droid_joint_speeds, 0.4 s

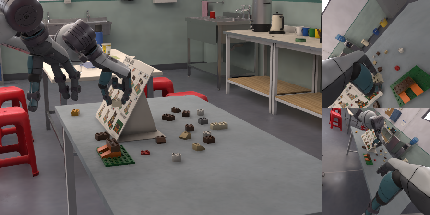R joints -16 58 61 123 -78 90 142, 385 -539 294, 0 0 -100, 66 75 0, 119, tips 21 -14 152, 30 130 154, 6 130 155. L joints 86 16 -76 112 28 -111 70, 631 -95 185, 2 24 -97, -100 5 -1, 14, tips 22 -33 153, 23 -80 155, 9 -56 79. Torso joints 494. Base. Camera 296 -1836 554, 26 94 -22, 96 -28 -2

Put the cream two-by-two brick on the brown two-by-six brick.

[0.00, 0.00, 0.00, 0.00, 0.00, 0.00, 0.00, 0.00, 0.000, 0.000, 0.000, 0.000, 0.000, 0.000, 0.000, 0.000, 0.000, -0.21, -0.17, -0.26, -0.22, -0.26, 0.07, 0.23, 1.00, 0.000, 0.000, 0.000, 0.000, 0.000, 0.000, 0.000, 0.000, 0.000, 0.000, 0.000, 0.000, 0.000]
